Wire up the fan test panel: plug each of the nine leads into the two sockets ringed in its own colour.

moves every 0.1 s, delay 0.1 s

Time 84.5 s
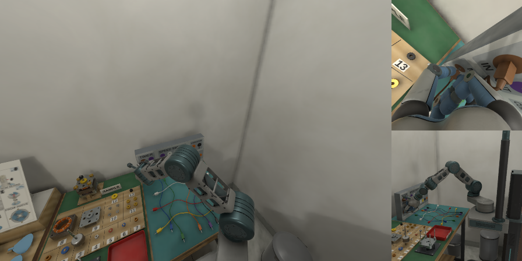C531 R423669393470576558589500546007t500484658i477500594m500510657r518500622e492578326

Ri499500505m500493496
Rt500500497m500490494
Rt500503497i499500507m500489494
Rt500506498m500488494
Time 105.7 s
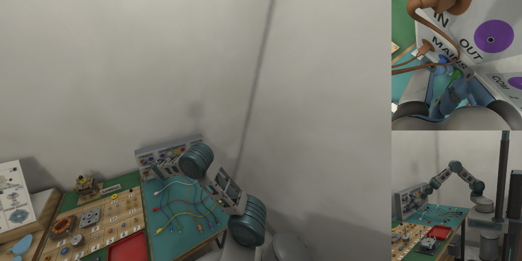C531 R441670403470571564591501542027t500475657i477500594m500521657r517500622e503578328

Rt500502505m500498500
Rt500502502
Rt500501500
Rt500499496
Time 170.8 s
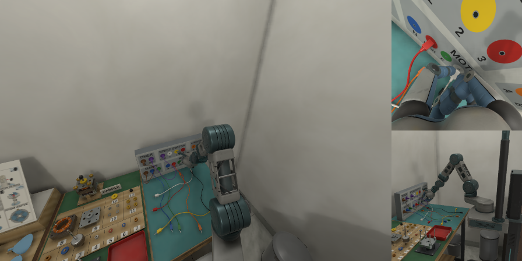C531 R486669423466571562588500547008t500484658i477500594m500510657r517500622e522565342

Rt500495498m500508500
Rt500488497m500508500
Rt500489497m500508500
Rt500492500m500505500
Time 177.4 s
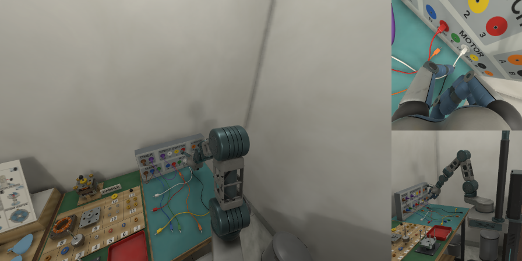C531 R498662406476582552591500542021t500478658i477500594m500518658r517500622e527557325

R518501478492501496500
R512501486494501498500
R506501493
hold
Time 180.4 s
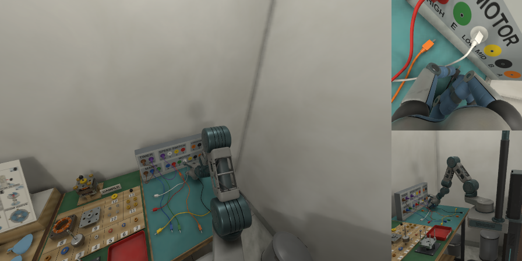C531 R497686414473571565593500538010t500483658i477500594m500511658r517500622e522571350

Rt500504499m500489494
Rt500505498m500487493
Rt500507497m500486492
Rt500508496m500486491
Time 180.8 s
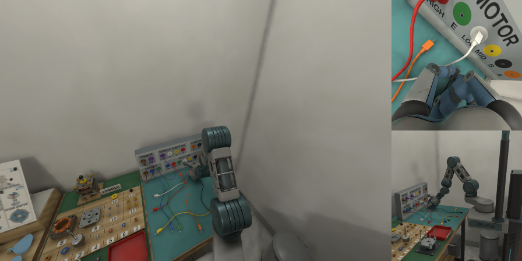C531 R497685414473571565593500538007t500482659i477500594m500509657r517500622e522571350

Rt500510495m500486491
hold
hold
R500496500
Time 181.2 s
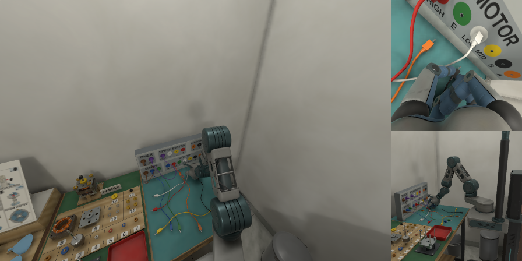C531 R497685414473571565593500538007t500483658i477500594m500508656r517500622e522571350

R500492500
R500484500
R500477501
R500470501
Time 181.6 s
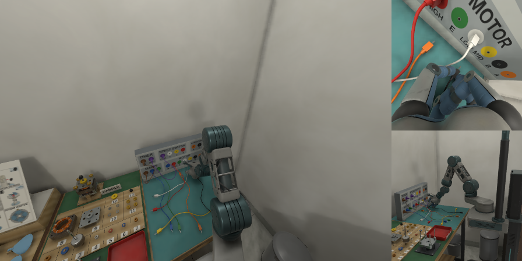C531 R497682414473571565593500538007t500483658i477500594m500508656r517500622e523569347

R500467500
R500464501
R501463502499499499500
R503462505497499499500
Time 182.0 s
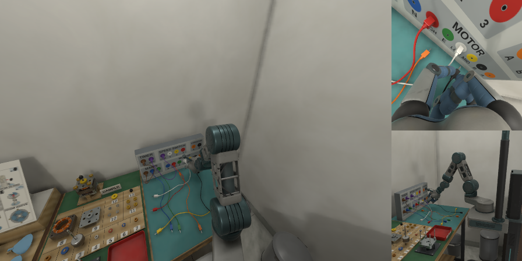C531 R497669415473571565593500538007t500483658i477500594m500508656r517500622e525561336

R505462508496498498500
R506461511495498498500
R507461512494498497500
R509462513493498497500e510498492
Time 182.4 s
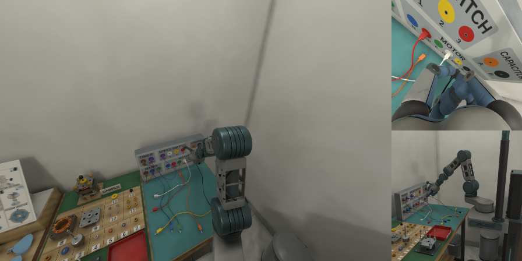C531 R499653417474575561592500540007t500483658i477500594m500508656r517500622e529557325

R511467513494498497500
R514480511496498499500
R515496508499497500500
R515515504502497501500
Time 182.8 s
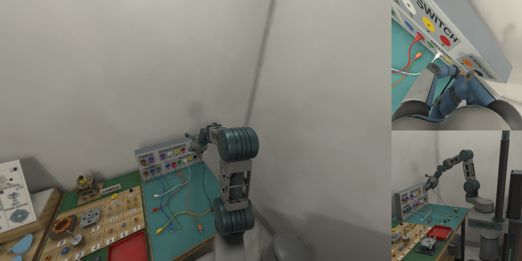C531 R503640422475580554590500543007t500483658i477500594m500508656r517500622e533557323

R515530501506497503500
R511541497507497504500
R507545497507497504500
R503541501506497503500
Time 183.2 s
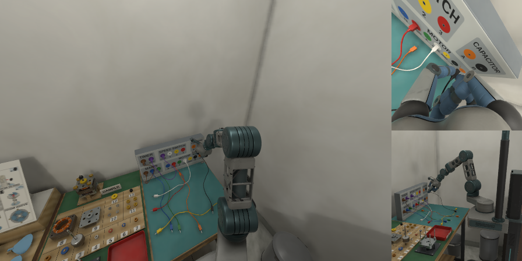C531 R509650423470576557588500547007t500483658i477500594m500508656r517500622e537558328

R499535505505498503500
R497526508
R495519510
R495511509
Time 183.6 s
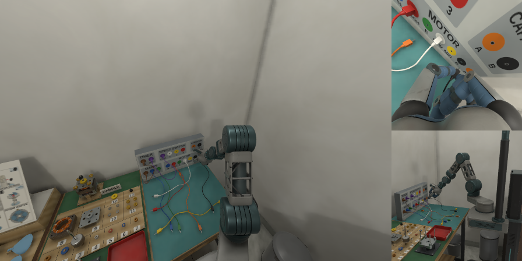C531 R509665425465571561587500549007t500483658i477500594m500508656r517500622e539564340

R497507506
R499503503
hold
hold
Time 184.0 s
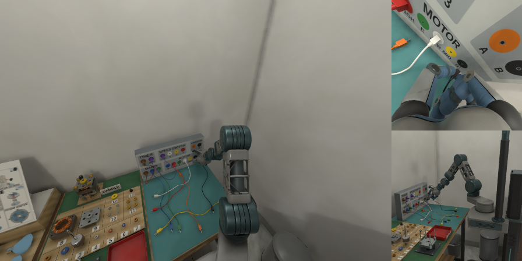C531 R508669428465571561587500549007t500483658i477500594m500508656r517500622e538566344

hold
R498499503500501500500
R497500506500502500500
R496500507
R497500506
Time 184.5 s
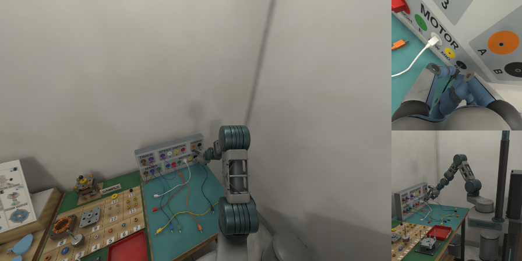C531 R507669429466571562588500548007t500483658i477500594m500508656r517500622e537567345

hold
hold
hold
hold
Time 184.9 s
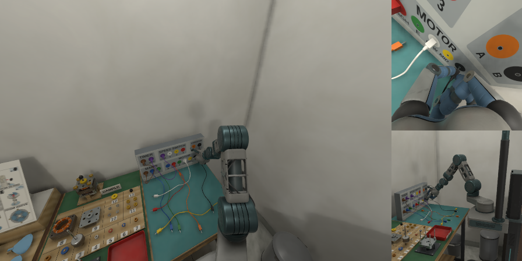C531 R506668430466571562588500548006t500483658i477500594m500508656r517500622e536567345

hold
R498501505
R496502508
R496502508t500502499m500499500
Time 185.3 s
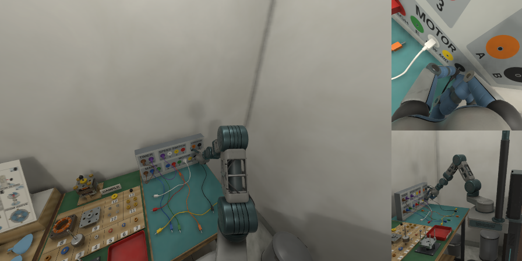C531 R506669431466571562588500548006t500483658i477500594m500508656r517500622e536567346

Rt500503499
Rt500505498
Rt500508497m500497500
Rt500509496m500495498
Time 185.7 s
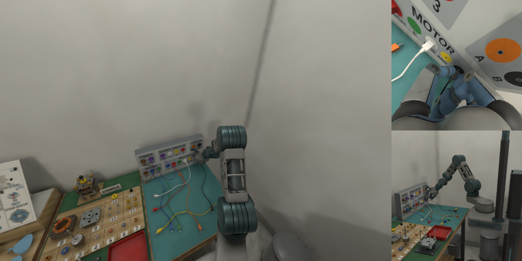C531 R505669432466571562588500548008t500483658i477500594m500509657r517500622e535568347

Rt500510496m500492497
hold
hold
hold
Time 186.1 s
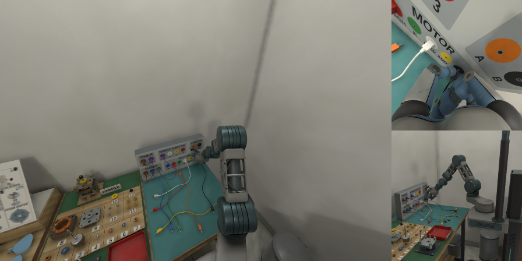C531 R505669432466571562588500548007t500485658i477500594m500511659r517500622e535568347

Rt500491500m500506500
Rt500486499m500508500
Rt500488498m500508500
Rt500495500
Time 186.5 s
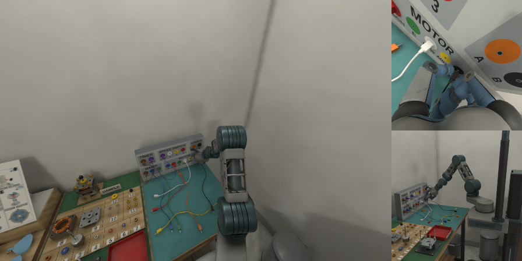C531 R505669433466571562588500548022t500475657i477500594m500516658r517500622e535568347

Rt500503501m500501500
Rt500505501m500499499
hold
Rt500502500
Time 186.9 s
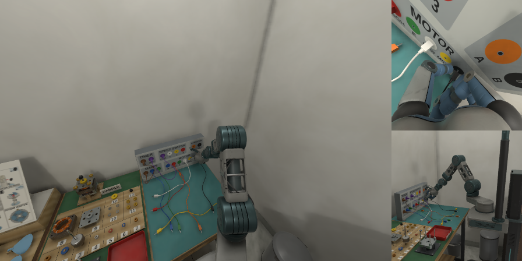C531 R505669433466571562588500548023t500476657i477500594m500518658r517500622e535568347

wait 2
R501501497500501500500
R502501494500502500500
R502502490500502500500
R503503489501503500500
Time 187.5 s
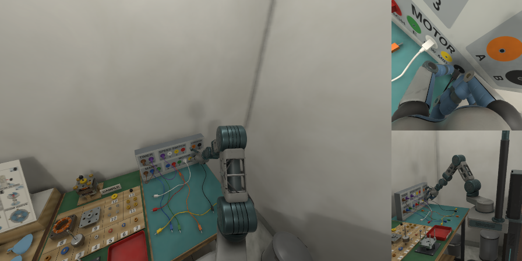C531 R506670431467571562589500546021t500478657i477500594m500517658r517500622e535568346

R503504489
R502503492500502500500
hold
R500500499
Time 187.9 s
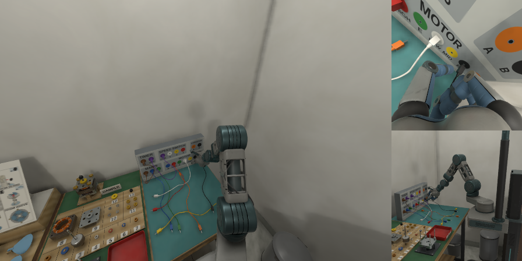C531 R507671427469571564590500543021t500478657i477500594m500517658r517500622e535566345

hold
hold
Rt500514500m500489498
hold
Rt500512499m500490498
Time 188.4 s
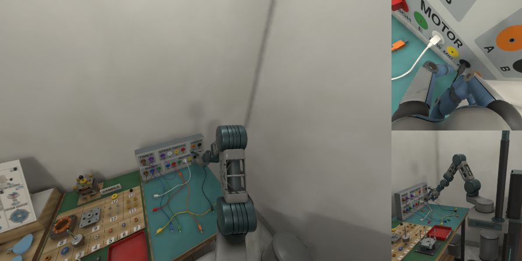C531 R507671427470571564590500543016t500481658i477500594m500516657r517500622e534566345

Rm500493498
Rt500506497m500490495
Rt500508496m500486493
Rt500511494m500483490
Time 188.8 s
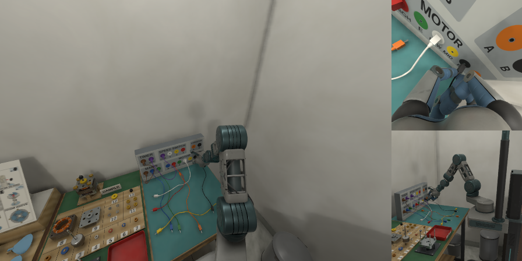C531 R507671427470571564590500543001t500489658i477500594m500509657r517500622e534566345

Rt500513492m500483489
Rt500516491
Rt500518489m500483489
hold
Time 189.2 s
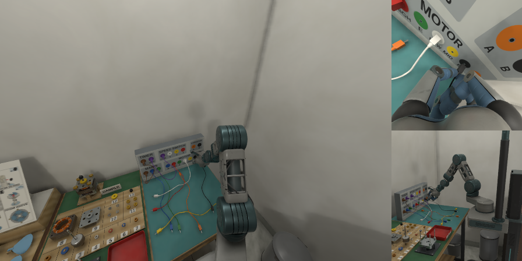C531 R507671427469571564590500543000t500490658i477500594m500509657r517500622e534566345

hold
R499499503
R498498506
R496497508
R495498510
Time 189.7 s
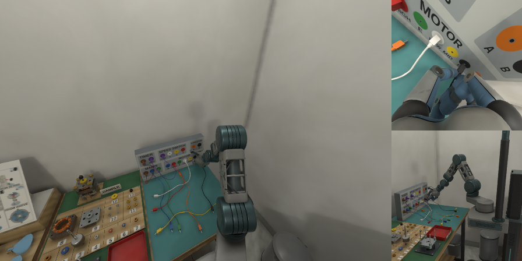C531 R507671428470571563590500543000t500490657i477500594m500510656r517500622e534566345

R494498512t500503499m500493497
R493498514t500505498m500489495
R492498515t500506498m500487494
R493500512t500509496m500486493
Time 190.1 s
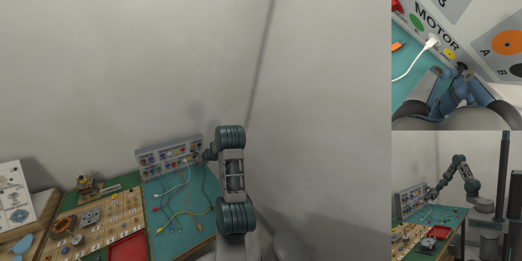C531 R506670430470571563590500543001t500490658i477500594m500510657r517500622e533567346

R493500513t500511495m500485493
Rt500514493m500485492
hold
hold
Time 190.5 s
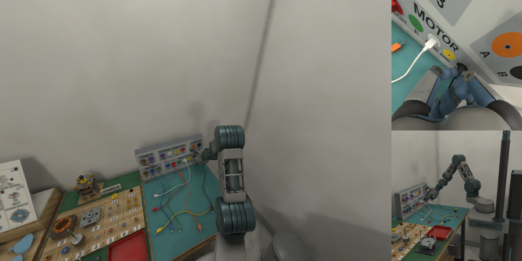C531 R505670431470572563590500543000t500490658i477500594m500509657r517500622e533567347

Rt500489498m500508500
hold
Rt500489498m500508500
Rt500487499m500508499
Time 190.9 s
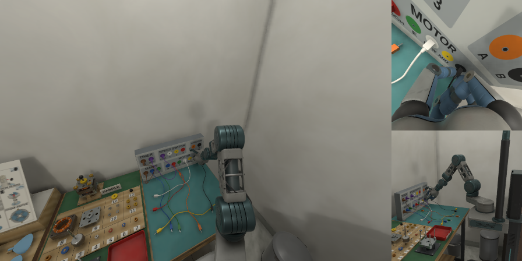C531 R505670432470571564590500543012t500483656i477500594m500514656r517500622e533568347

Rt500495502m500508501
Rt500500502
R501500500t500504502m500500502
Rt500506501m500496501
